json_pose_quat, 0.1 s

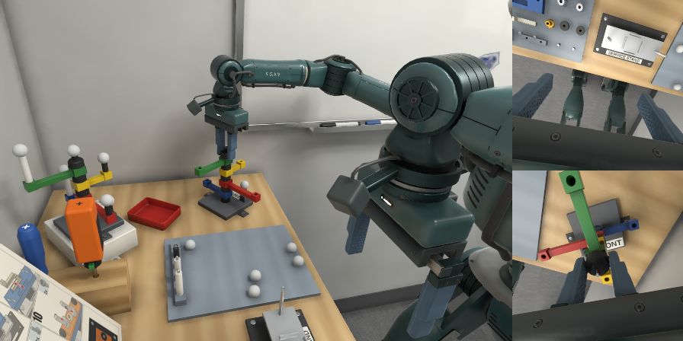R 462 -496 162, -1 0 -100, 49 -87 0, 29. L 414 78 272, 0 0 -100, 0 -100 0, 110. Base. Camera 645 306 555, -28 -84 -47, -96 29 5
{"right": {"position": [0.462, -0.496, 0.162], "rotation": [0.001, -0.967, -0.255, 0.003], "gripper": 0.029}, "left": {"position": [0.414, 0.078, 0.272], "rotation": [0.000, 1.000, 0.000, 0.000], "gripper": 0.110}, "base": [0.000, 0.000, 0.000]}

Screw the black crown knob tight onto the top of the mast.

{"right": {"rotation": [0.002, -1.000, -0.017, 0.003], "gripper": 0.000}, "left": {"position": [0.414, 0.078, 0.271]}}
